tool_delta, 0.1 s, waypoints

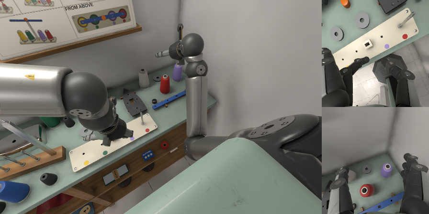R 60 381 637, -18 58 79, 97 0 23, 126, tips 0 -75 145, 23 74 147, 0 74 147, -23 74 147. L -159 475 248, -10 96 27, 99 11 -3, 28, tips 0 23 145, 23 -101 131, 0 -22 147, -23 -102 130. Base. Camera 589, 0 78 62, 100 0 0

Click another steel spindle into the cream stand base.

R500500500499500500500t500500500i500500500m500500500r500500500 L463422450499498491501t500500500i500498498m500500500r500500500 B500500500
